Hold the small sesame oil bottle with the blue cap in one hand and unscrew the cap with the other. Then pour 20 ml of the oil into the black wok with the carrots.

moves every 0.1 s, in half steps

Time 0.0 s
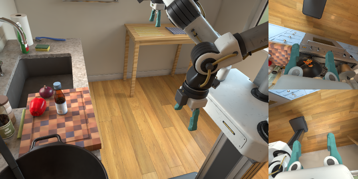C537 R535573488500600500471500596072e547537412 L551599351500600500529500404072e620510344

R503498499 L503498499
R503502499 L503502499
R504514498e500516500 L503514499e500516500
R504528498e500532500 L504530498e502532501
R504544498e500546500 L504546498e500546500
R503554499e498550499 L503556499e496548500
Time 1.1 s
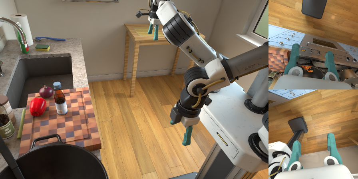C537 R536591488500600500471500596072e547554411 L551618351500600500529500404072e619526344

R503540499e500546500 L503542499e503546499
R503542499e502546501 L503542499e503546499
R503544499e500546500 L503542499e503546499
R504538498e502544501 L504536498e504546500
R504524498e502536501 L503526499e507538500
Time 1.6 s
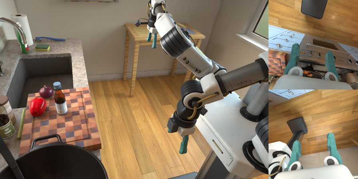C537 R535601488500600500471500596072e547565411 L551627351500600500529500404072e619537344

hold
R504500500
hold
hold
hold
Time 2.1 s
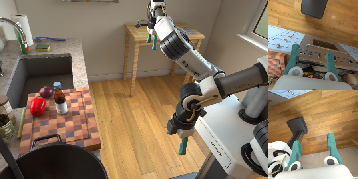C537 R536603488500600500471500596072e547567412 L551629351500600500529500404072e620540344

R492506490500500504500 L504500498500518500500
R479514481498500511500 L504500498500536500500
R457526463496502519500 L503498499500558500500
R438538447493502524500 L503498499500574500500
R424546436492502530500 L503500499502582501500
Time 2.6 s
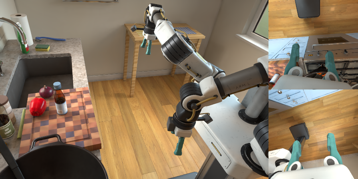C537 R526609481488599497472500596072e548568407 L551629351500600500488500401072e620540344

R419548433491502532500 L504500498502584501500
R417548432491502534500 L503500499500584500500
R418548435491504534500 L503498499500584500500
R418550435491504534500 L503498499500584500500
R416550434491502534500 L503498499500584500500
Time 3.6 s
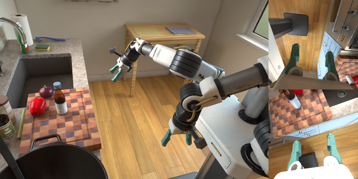C537 R485634449439578486477500597072e554574390 L551629351501600500400501495072e620540344

R418546435492502533500e494530483 L502498501500584500500
R416544434492502533500e491538480 L502500501500584500500
R417542432492502533500e490542482 L503500499500584500500
R417540432492502533500e489546484 L503500499502584501500
R417538432493502531500e488552486 L503498499502582501500
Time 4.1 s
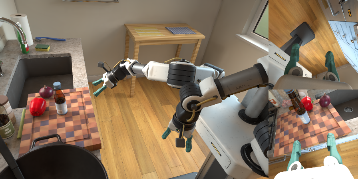C537 R464645433421559482478500598072e552583387 L551630351500600500420500560072e620540344

R419536433493504531500e487556487 L503498499500570500500
R423534438494504529500e485560491 L503498499500554500500
R443526452496502523500 L502498501500530500500
R461516468498500515500
R483506485499500509500
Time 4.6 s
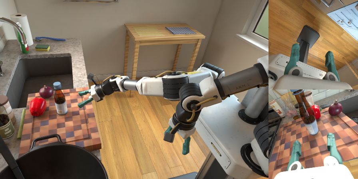C537 R449651422412543482480500598072e549594385 L551629351501600500443500582072e620540344

R494500494 L503498499500500500500
hold
L503500499
hold
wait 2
R504496500 L504498500
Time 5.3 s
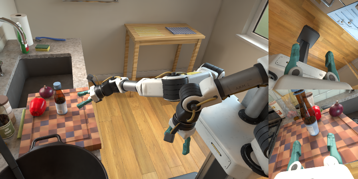C537 R449651421411542482480500598072e549595385 L551630351501600500443500582072e620540344

hold
hold
hold
R489498498 L502498501
R475498495
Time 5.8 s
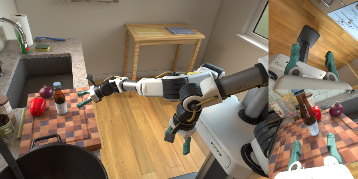C537 R448651421411542482480500598072e549595385 L551629351501600500443500582072e620540344

R457500491
R445502486
R438502484e475526527
R436500483
R441500486
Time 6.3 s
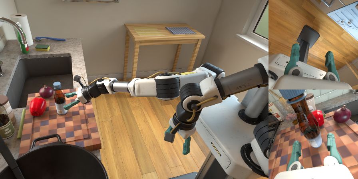C537 R434652418411542482480500598072e543599391 L551629351501600500443500582072e620540344

R452498487
R466498491
R478498494
R490496497
hold
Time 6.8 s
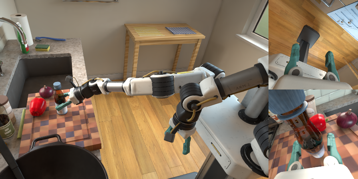C537 R427652416411542482480500598072e540601396 L551629351501600500443500582072e620540344

hold
R503498499500500500460
R503498499500500500460
R503498499500500500460
R502496501500500500460
R503496499500500500460
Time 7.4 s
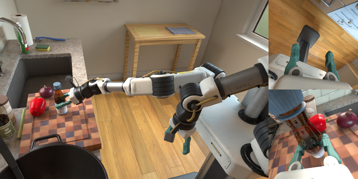C537 R427652416411542482480500598045e540601396 L551629351501600500443500582072e620540344

R503496499500500500490
R503496499500500500490
R503496499499500502490
hold
hold
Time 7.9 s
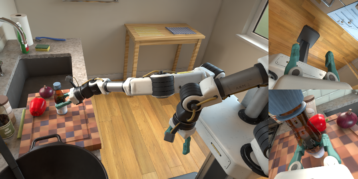C537 R427652416411542482480500598045e540601396 L551629351501600500443500582072e620540344

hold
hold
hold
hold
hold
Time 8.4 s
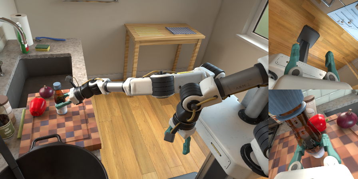C537 R427652416411542482480500598045e540601396 L551629351501600500443500582072e620540344

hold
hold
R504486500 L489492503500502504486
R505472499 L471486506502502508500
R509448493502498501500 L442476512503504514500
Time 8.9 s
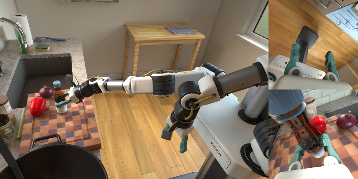C537 R427649416411542482480500598047e540600396 L548628352498600501444498583072e620540344

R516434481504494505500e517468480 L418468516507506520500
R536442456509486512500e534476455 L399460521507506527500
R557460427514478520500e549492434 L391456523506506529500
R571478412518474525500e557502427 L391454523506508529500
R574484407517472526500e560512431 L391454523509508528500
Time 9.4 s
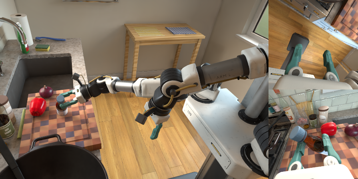C537 R438639402410533472467487594047e549595385 L523618357478597506451483585058e610541345

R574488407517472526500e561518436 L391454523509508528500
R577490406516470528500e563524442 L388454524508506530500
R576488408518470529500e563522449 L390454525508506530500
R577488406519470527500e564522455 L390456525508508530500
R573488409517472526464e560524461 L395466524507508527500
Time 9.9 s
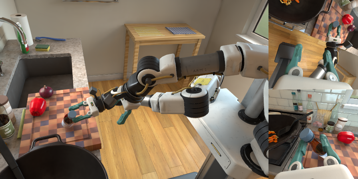C537 R455636380413519455451466580035e565599371 L496608363458590514461468586058e597546346

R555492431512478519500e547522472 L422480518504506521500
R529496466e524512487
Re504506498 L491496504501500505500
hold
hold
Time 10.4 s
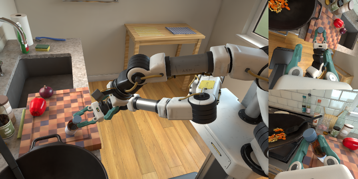C537 R460636374415515450448459575023e571601367 L488607364452586516465464587058e591549347

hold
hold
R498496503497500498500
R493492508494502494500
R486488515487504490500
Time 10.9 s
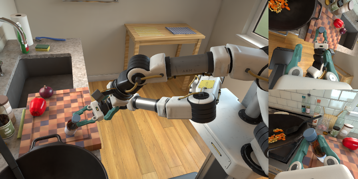C537 R460635375415515450448460576022e570601368 L488607364452586516465464586058e591549347

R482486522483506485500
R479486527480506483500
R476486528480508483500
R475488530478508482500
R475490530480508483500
